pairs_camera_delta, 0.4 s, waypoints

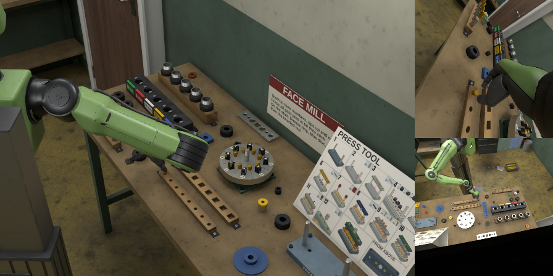R -150 93 1823, 34 69 64, -22 -60 77, 12, tips 15 28 124, 16 66 125, 6 43 74, -10 41 66. Base. Camera 2063, -1 -78 -62

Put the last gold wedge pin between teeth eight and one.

position x=+1 y=+8 z=+7 rotation rx=+0.8 ry=-2.3 rz=-1.6 thumb thumb_x=+0 thumb_y=+0 thumb_z=+0 index index_x=+0 index_y=+0 index_z=+0 middle middle_x=+0 middle_y=+0 middle_z=+0 ring ring_x=+0 ring_y=+0 ring_z=+0 | base forward=+0 left=+0 turn_left=+0.0
